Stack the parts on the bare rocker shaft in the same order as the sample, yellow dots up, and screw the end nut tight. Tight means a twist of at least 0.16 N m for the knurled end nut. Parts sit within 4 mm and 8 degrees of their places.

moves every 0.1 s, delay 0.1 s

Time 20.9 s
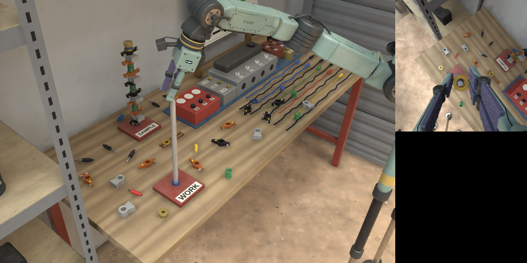C538 R482648486462593499484494599030e578624530

R501523501498499514500
R503525501497499519500
R504528501496498521500
R503538501496498515500
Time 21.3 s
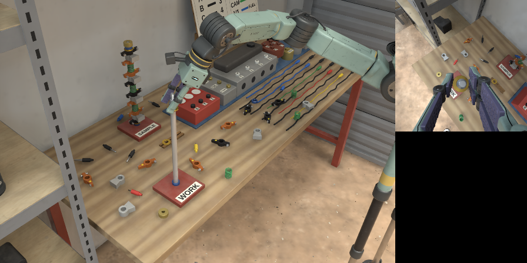C538 R483658486447585497485494599029e579627549

R502551500
R501560500
R500560500
R500559500
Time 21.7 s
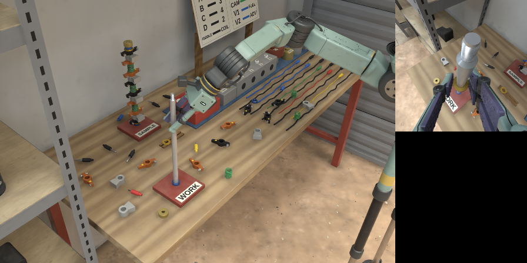C538 R484677486436576493484495599029e580634560

R500559501
R500560500
R500559500
R500559500
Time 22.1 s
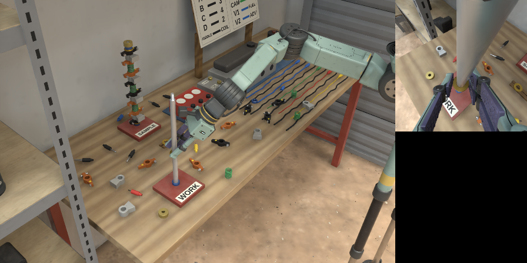C538 R484701486436577494484495599029e578646562

R500559500
R500546500
R500531500
R500514500
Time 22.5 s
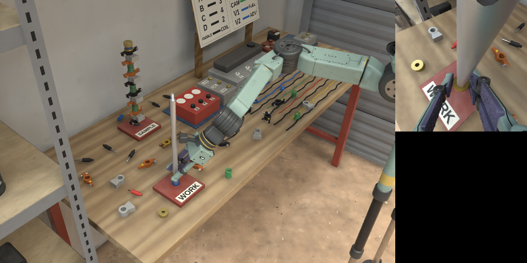C538 R484724486436577494484495599029e576658561

R500505500
hold
hold
R500500500500500500517
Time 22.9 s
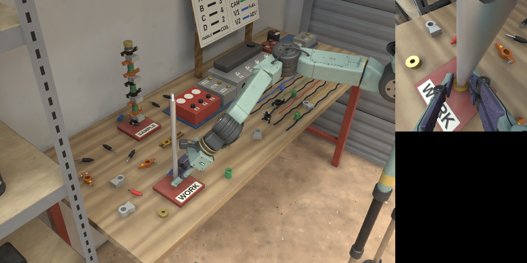C538 R484728486436577494484495599029e576660560

hold
hold
hold
hold
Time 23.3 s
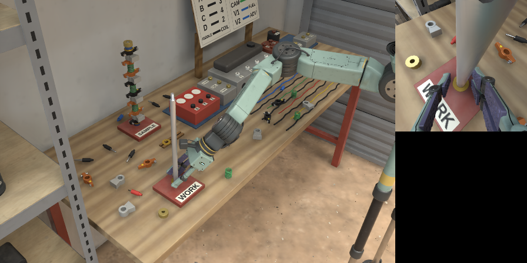C538 R484728486436577494484495599044e576660561

hold
R503497501
R509488502
R519480505
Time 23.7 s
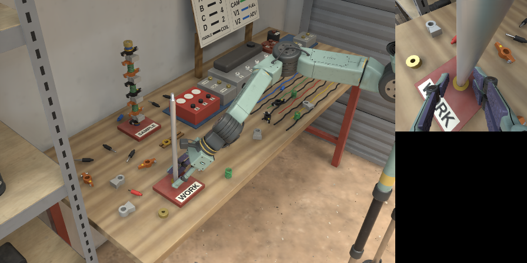C538 R485727486436577494484495599046e576660561

R536481512500499500500e514479527
R548487522500497500500e522480539
R548491535501495499500
R543492546501493499500
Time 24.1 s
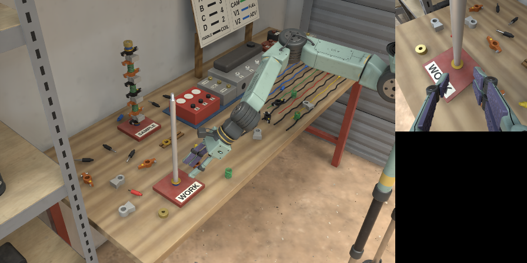C538 R500720492436576492481495598046e581653571

R538493552501493498500
R535492553500494499500e549485549
R534493554500495499500e552482543
R534494554500496499500
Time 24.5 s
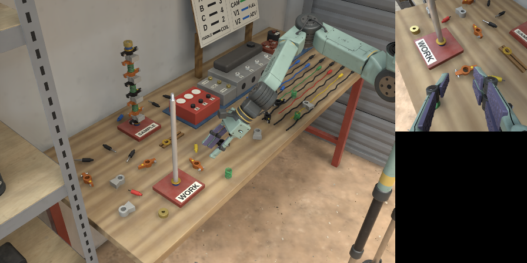C538 R515717513437577487473494596046e599648592

R534495554500497499500
R535495555500498499500
R535496554e563483524
R534497553501499499500
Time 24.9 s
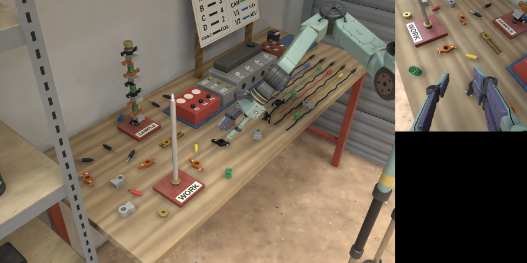C538 R530714535438577484469494595046e623642607

R536498554
R536499552500500500500
R537500553500501500500e569499507
R538501553500502500500e568501502
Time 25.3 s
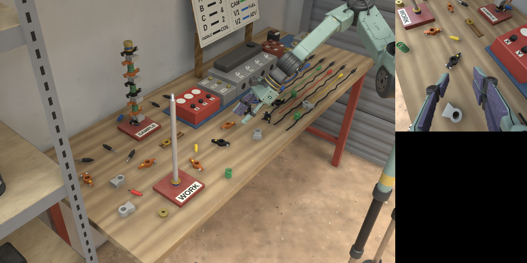C538 R544713557438577485469493595046e649636613

R537502551
R537503551500502500500e559497491
R538504551e562513491
R538505549500502500500e559518489
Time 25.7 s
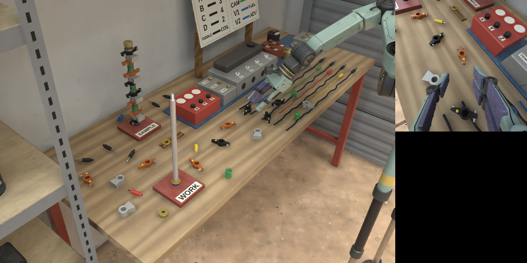C538 R560714578437577486471493596046e677635612

R539506550
R539508549500502500500
R540510548
R537511545501501500500
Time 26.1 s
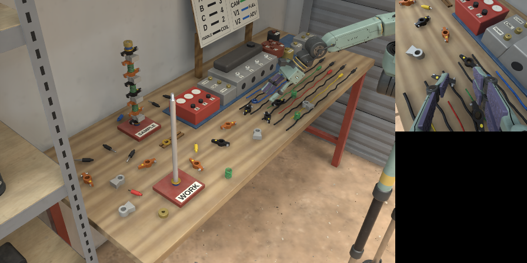C538 R577717598437577488474494596046e699643606

R529512534501501500500
R520513524
R509508511
hold
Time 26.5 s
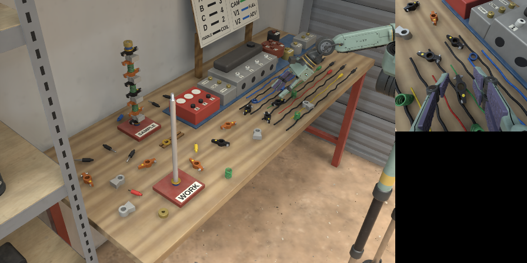C538 R587722611436576489475493597046e712652600

hold
hold
R500513499500500500496
R500525499
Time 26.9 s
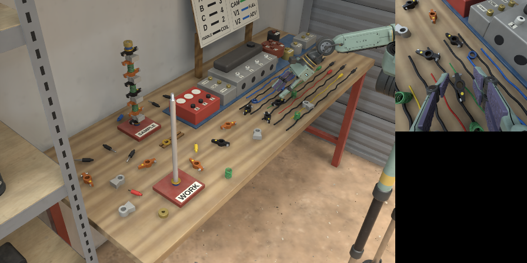C538 R588722611436576489475493597046e712652600

R500527499
R500518500
R500510500
hold
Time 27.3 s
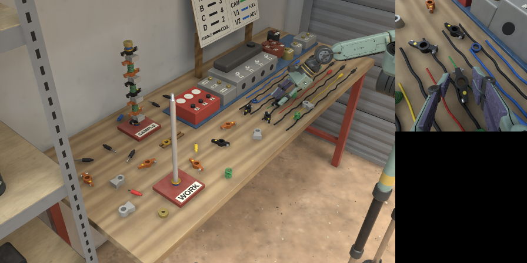C538 R588731611436576489475493597042e711657601

hold
hold
R500500500500500500482
hold
hold
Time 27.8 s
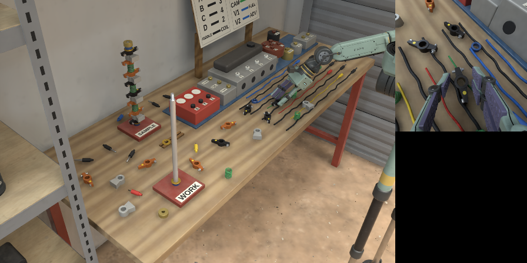C538 R587732611436576489475493597039e711657601

hold
hold
hold
R500492499
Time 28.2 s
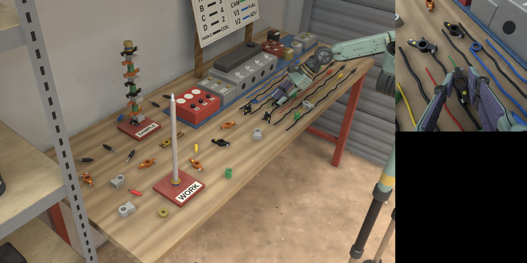C538 R588732611436576489475493597027e711657601

R499478499500500500496
R492465490
R481460476500499501500
R470460463
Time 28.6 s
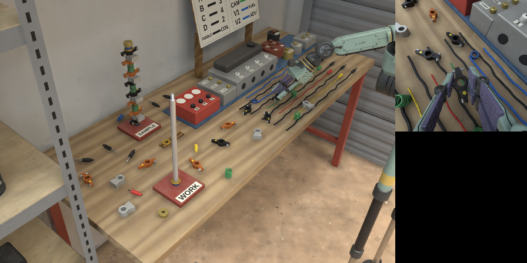C538 R585722608436576489475493597027e711653601

R465463459499499501500
R462463457499499501500
R463464459499498501500
R463463460500497501500e464485511
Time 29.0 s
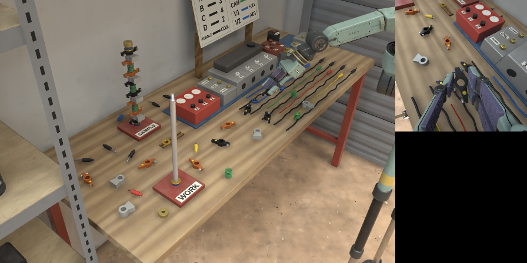C538 R571707591436576488474493596027e699638605

R463462460500497501500e463492511
R463462460500497501500e460500513
R462461459500496501500e455496511
R463463460500496501500e452500510
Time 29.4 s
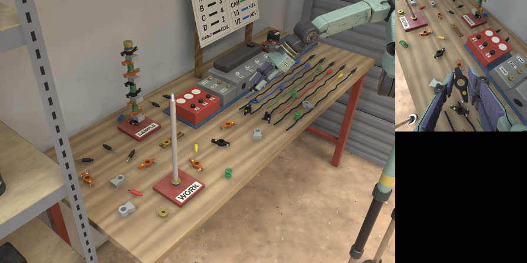C538 R556691575436576485469493595027e683633609

R463464459500497500500e448498507
R463464458500497500500e445495502
R464465458500496500500e443496498
R463465456500496501500e442497495
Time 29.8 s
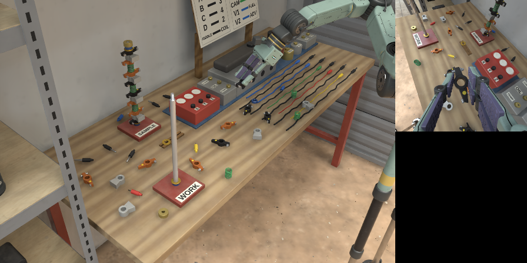C538 R540676558437576482465493593027e661631612

R462466456500496501500e439500491
R462467455500496500500e441494485
R463469454500496500500e439499481
R463470454500497501500e443497476
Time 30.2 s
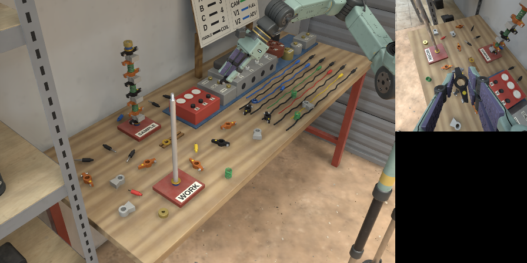C538 R525662540439576478459493591027e636630608

R463471453500497501500e442499471
R463472453500496500500e445499467
R463473452500496500500e449496462
R462474451500497501500e449499457
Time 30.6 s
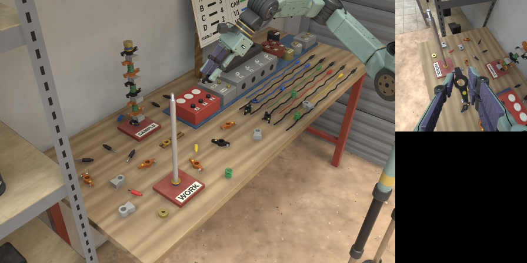C538 R509651520441577475454494589027e612629597

R463476451500497501500e453500453
R463479450500496501500e458497449
R462480449500496501500e463492444
R466484453500497501500e471493447
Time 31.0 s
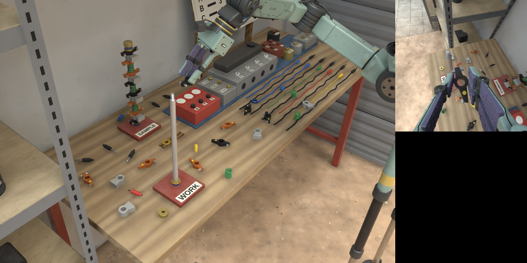C538 R494641500443577472449494586027e593628577

R474489463500497501500
R483495477
R492498492
hold
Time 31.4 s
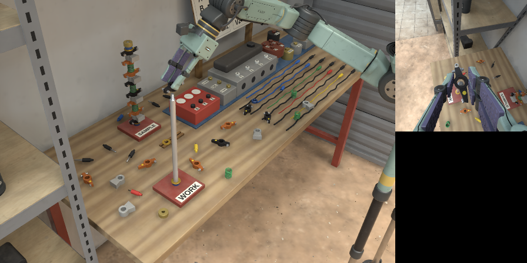C538 R484638486444577470446494584027e583626558

hold
hold
hold
R500511500
R500523500
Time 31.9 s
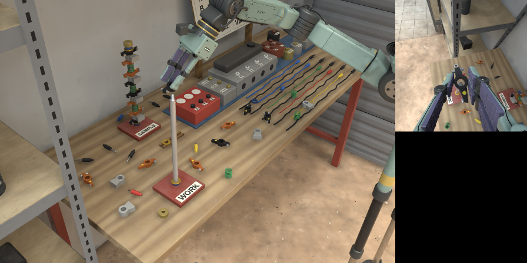C538 R484638486443577470446493584027e583626558

R500529501
R500527501
R501537500
R500549500
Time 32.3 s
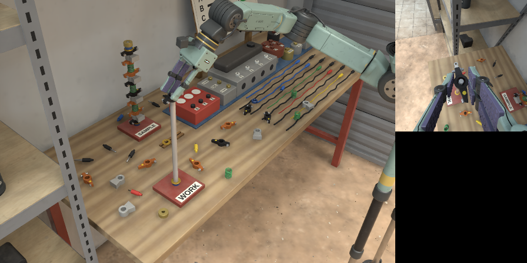C538 R484648486443576470446493584027e582631562

R500557500
R500559500
R500558500
R500558500
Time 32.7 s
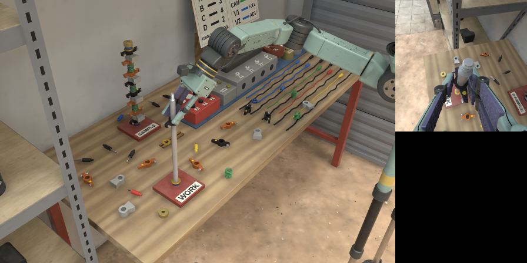C538 R484670486443577470447493584027e582640568

R500557500
R501558500
R500557500
R500557500
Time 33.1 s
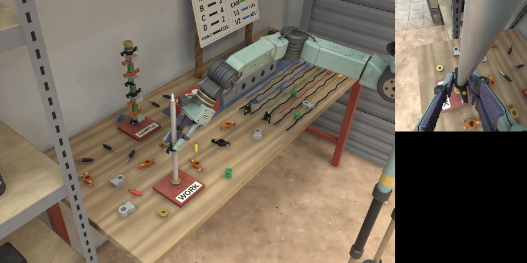C538 R484694486443577470447493584027e581651570

R500558500
R501554500
R501542500
R500525500
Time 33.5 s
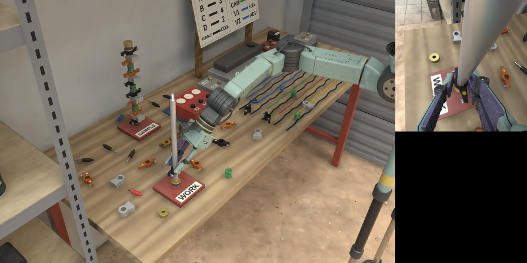C538 R484717486443577470446493584027e581663571

R500510500
hold
hold
hold
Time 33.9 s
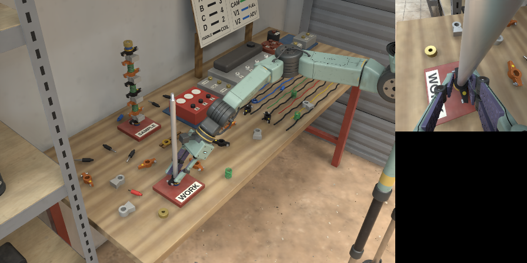C538 R484724486443577470446493584027e581667570

hold
R500500500501500501537
hold
R501500500500500500500
hold
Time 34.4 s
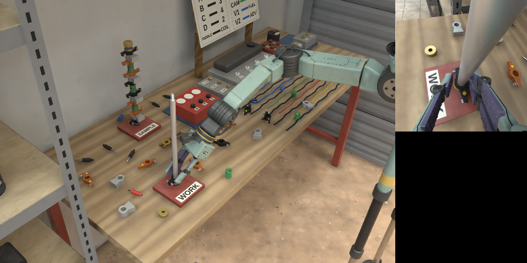C538 R484724486443576470446492584035e581667570

hold
hold
hold
hold
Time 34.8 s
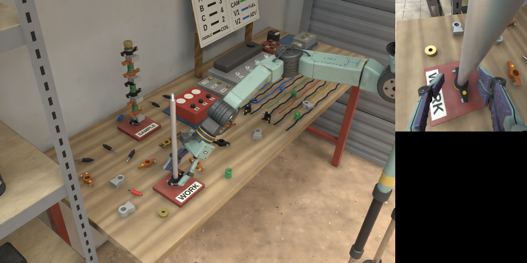C538 R484724486443576470447493584064e581667570

R503494503
R510484507
R523480517
R539487529500499500500
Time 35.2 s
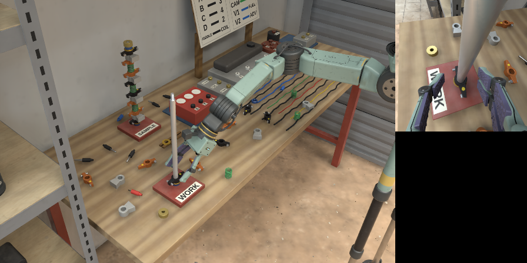C538 R487720488443576470447493584064e582665572

R548497540499498499500
R550503546499498499500
R549507546499498499500
R550508548
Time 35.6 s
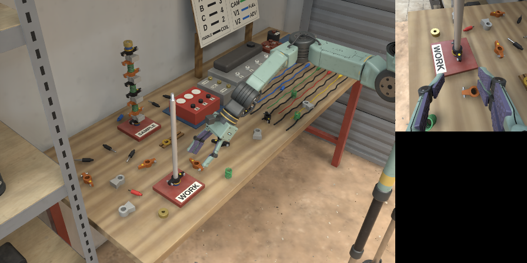C538 R506718504443576469445493583064e596663591

R549507547499498498500
R549505546
R549504546e562494530
R550503546e568491527
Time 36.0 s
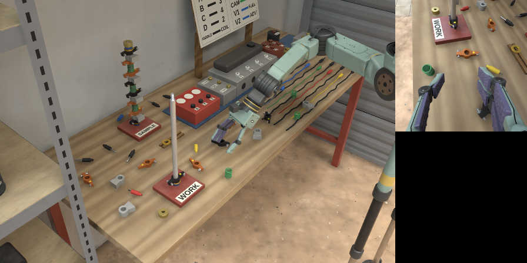C538 R527721523444576467444495582064e619664608

R550502547499500499500e571490522
R550502546
R550501546
R551500546499499499500
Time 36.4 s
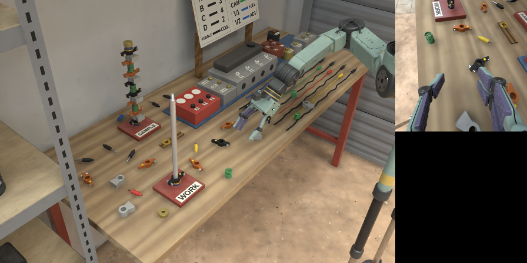C538 R547721542444576466444496583064e648661616

R551499546
R550499545
R551499547
R550498546499499499500
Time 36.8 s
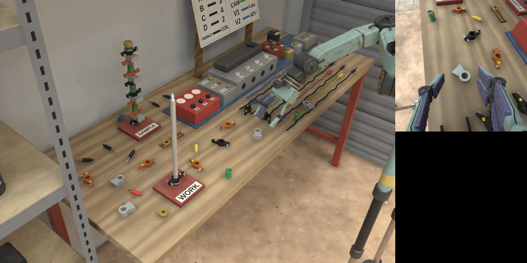C538 R568721561445576465443496582064e681656614

R550498546e567512470
R550498546
R550498545499499499500
R551498547
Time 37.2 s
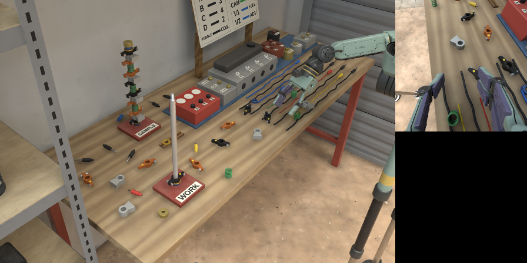C538 R589720579445576465443497582064e709660602

R551499547500498499500
R550500547500498499500
R543503541
R534507533499499499500
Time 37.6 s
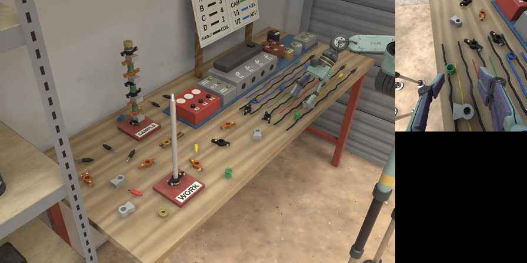C538 R609719598447576463441498581064e725664589

R521508520
R509505509500499499500
hold
hold
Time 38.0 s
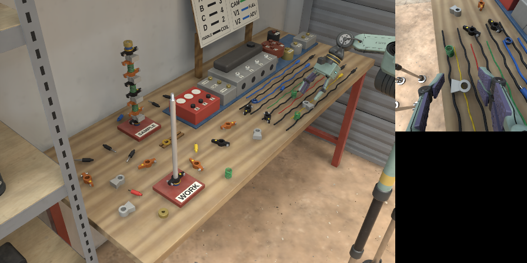C538 R617721605447576462440499580064e728667585

hold
R500513500500500499500
R500525500
R500527500499500499500
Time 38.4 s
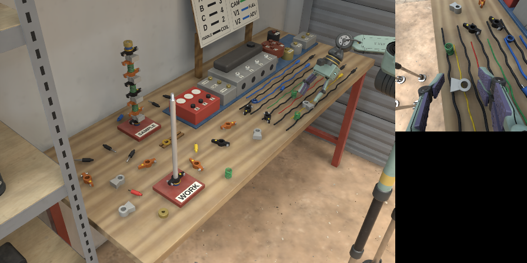C538 R617725605448577462440500580064e728667586

R500519500
R500510500
hold
hold
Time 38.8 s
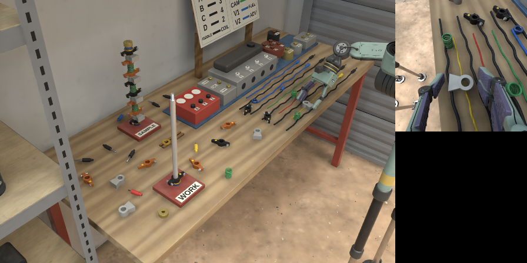C538 R617732605449577461440501580064e727671586

hold
R500499500500500500480
hold
hold
hold
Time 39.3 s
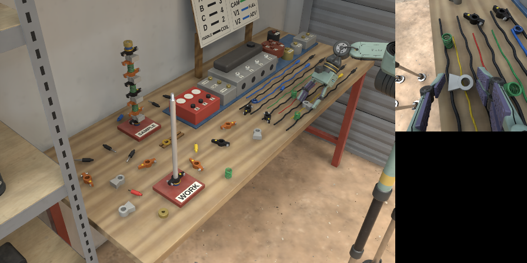C538 R617731605449577461440501580057e727671586

hold
R500500500500500500495
R500493500
R500479499
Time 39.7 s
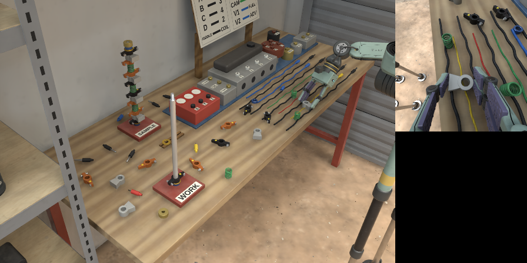C538 R617731605449577461440501580046e727671586

R492465492501499500500
R479459479500497501500
R467460467500496500500
R461462461499497500500
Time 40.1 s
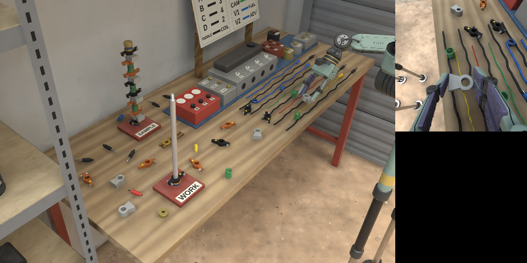C538 R613720601449577461439500579046e726665588

R459466460500497501500
R459468460499497501500
R458469459499497501500
R457470458500497501500
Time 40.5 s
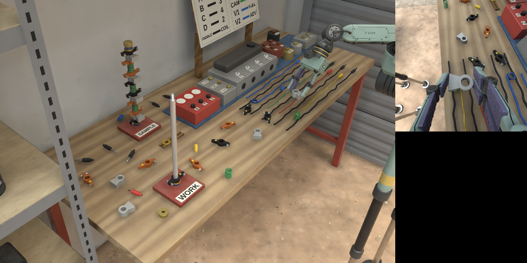C538 R597705585452577459436500576046e716656597

R456470458500497501500e455470523
R456470459
R457471460499498501500
R456470460499497501500
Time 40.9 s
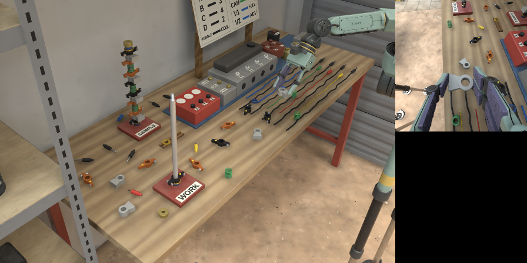C538 R579693568453577457433500574046e697643607

R455470460
R455471461500498501500
R455471459500498501500e438481502
R455471460500498501500e437489500
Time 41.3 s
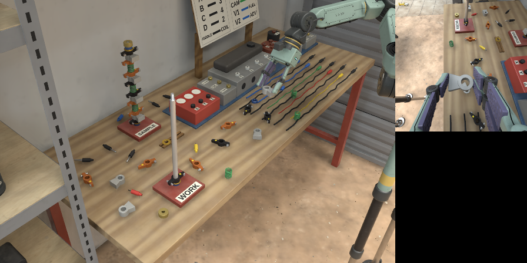C538 R561681552455577455430500571046e673631611

R455471461e437498499
R454470460499499501500e434503495
R455472460499498501500e435502489
R455472461e437500483
